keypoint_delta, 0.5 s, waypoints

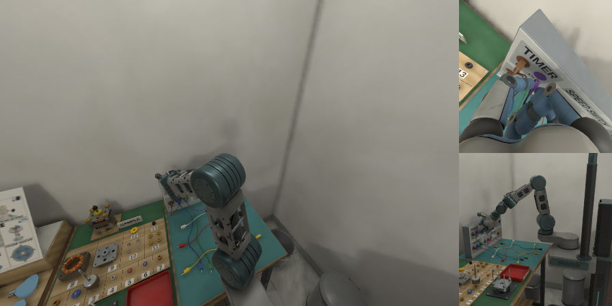R -268 573 597, -27 71 65, 92 0 39, 7, tips 0 -16 157, -23 0 94, 0 10 158, 17 0 122. Base. Camera 762, 0 51 86, 100 0 0

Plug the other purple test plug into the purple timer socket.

R498500505508500502495500497t500507497i499500506m500489494r508500487
